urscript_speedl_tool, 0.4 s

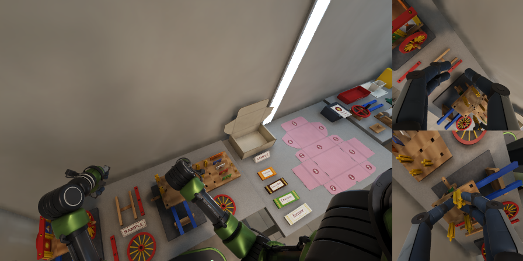R -49 772 324, 0 100 1, -3 1 -100, 8, tips 0 -13 145, 12 14 147, -12 10 145. L -364 672 277, -19 94 29, 34 -22 91, 26, tips 0 22 145, 12 -20 146, -12 -21 146. Base. Head -10 51. Camera 1793, 0 78 62, 100 0 0

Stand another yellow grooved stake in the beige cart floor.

speedl(in_tool([-0.137, 0.139, -0.003, 0.00, 0.00, 0.00]), a=5) # right
rq_move(255) # right
set_thumb([0.000, 0.000, 0.000]) # right
set_index([0.000, 0.000, 0.000]) # right
set_middle([0.000, 0.000, 0.000]) # right
speedl(in_tool([0.001, -0.001, 0.000, 0.00, 0.00, 0.00]), a=5) # left
rq_move(204) # left
set_thumb([0.000, 0.000, 0.000]) # left
set_index([0.000, 0.000, 0.000]) # left
set_middle([0.000, 0.000, 0.000]) # left
set_base([0.000, 0.000, 0.000])
set_head([0.00, 0.00])
